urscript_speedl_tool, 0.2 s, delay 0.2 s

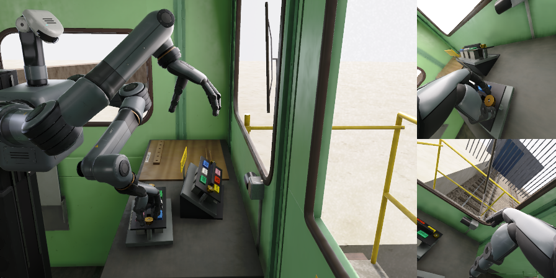R -38 226 947, 0 100 0, 100 0 -6, 96, tips 17 -13 122, 29 106 123, 6 107 125, -18 107 121. L -173 554 930, 0 100 1, -52 1 -85, 16, tips 17 -23 123, 25 -68 124, 6 -43 69, -13 -40 60. Base. Camera 639, 0 31 95, 100 -1 0

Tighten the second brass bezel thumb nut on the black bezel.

speedl(in_tool([0.000, 0.000, 0.000, 0.00, 0.00, 0.00]), a=5) # right
rq_move(0) # right
set_thumb([0.000, 0.000, 0.000]) # right
set_index([0.000, 0.000, 0.000]) # right
set_middle([0.000, 0.000, 0.000]) # right
set_ring([0.000, 0.000, 0.000]) # right
speedl(in_tool([-0.002, -0.003, 0.001, 0.00, 0.00, 0.45]), a=5) # left
rq_move(229) # left
set_thumb([0.004, -0.008, -0.005]) # left
set_index([0.000, 0.006, -0.003]) # left
set_middle([0.000, 0.000, 0.000]) # left
set_ring([0.000, 0.000, 0.000]) # left
set_base([0.000, 0.000, 0.00])
